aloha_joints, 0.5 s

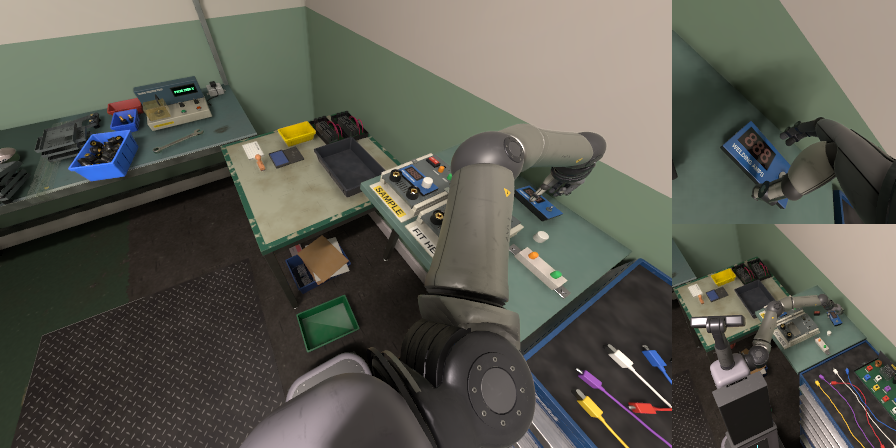R joints 112 38 -79 65 65 -39 -2, 249 -739 48, 0 0 -100, -11 -99 0, 66, tips 13 0 104, 20 79 106, 5 79 105, -9 34 55. Torso joints 800. Base. Head -26 54. Camera 116 -35 503, 53 -25 -81, -44 -90 0
[1.951, 0.656, -1.379, 1.142, 1.135, -0.681, -0.041, 0.82, 0.013, 0.000, 0.104, 0.020, 0.079, 0.106, 0.005, 0.079, 0.105, -0.009, 0.034, 0.055, 0.800, 0.000, 0.000, 0.000, -0.453, 0.944]

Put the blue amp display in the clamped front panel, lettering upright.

[1.890, 0.670, -1.341, 1.141, 1.190, -0.655, -0.060, 0.70, 0.013, 0.007, 0.104, 0.020, 0.076, 0.106, 0.005, 0.074, 0.105, -0.009, 0.034, 0.056, 0.801, 0.000, 0.000, 0.001, -0.452, 0.944]
